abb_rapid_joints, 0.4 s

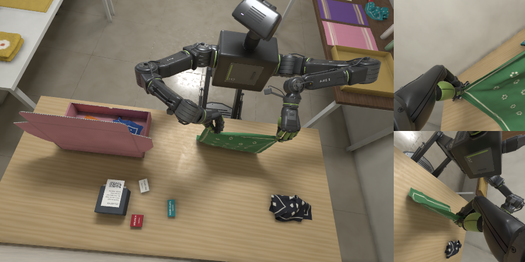R joints 108 47 -83 89 140 -92 -115, 439 -141 274, 34 43 -84, -89 43 -14, 0, tips 13 48 124, 23 52 126, 3 46 125, -13 47 122, -28 49 109. L joints 142 45 -114 133 69 -73 92, 439 139 274, 33 1 -94, -94 0 -33, 0, tips 14 -46 125, 22 -52 126, 6 -50 127, -12 -47 121, -28 -49 109. Torso joints 328. Base. Camera 835 -256 1082, -43 5 -90, -8 99 10
T_ROB_R: MoveAbsJ [107.6,46.6,-83.1,88.7,139.9,-91.8,-114.8], vmax, fine, tool0;
T_ROB_R: g_MoveTo 0.0;
T_ROB_R: Set_thumb [12.7,48.3,123.6];
T_ROB_R: Set_index [22.7,51.9,126.2];
T_ROB_R: Set_middle [2.6,45.6,124.8];
T_ROB_R: Set_ring [-12.8,46.9,121.6];
T_ROB_R: Set_little [-27.7,49.0,109.5];
T_ROB_L: MoveAbsJ [142.4,44.9,-114.1,133.2,68.5,-73.3,91.8], vmax, fine, tool0;
T_ROB_L: g_MoveTo 0.0;
T_ROB_L: Set_thumb [14.2,-45.7,124.7];
T_ROB_L: Set_index [22.5,-52.3,126.3];
T_ROB_L: Set_middle [5.8,-50.1,127.4];
T_ROB_L: Set_ring [-12.5,-46.9,121.2];
T_ROB_L: Set_little [-27.5,-49.1,109.2];
Set_torso [327.6];
Set_base [0.0,0.0,0.0];

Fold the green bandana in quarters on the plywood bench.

T_ROB_R: MoveAbsJ [104.5,43.0,-86.3,81.1,137.0,-91.4,-121.8], vmax, fine, tool0;
T_ROB_R: Set_thumb [19.3,78.4,107.9];
T_ROB_R: Set_index [18.5,29.5,116.0];
T_ROB_R: Set_middle [5.0,37.8,120.5];
T_ROB_R: Set_ring [-12.8,47.6,121.6];
T_ROB_L: MoveAbsJ [135.1,43.0,-118.0,129.0,59.1,-69.4,93.4], vmax, fine, tool0;
T_ROB_L: Set_thumb [18.9,-79.8,107.9];
T_ROB_L: Set_index [18.6,-29.4,116.2];
T_ROB_L: Set_middle [4.8,-37.6,120.4];
T_ROB_L: Set_ring [-12.5,-46.8,121.2];
T_ROB_L: Set_little [-27.4,-49.1,109.2];
Set_base [0.0,-0.2,0.0];
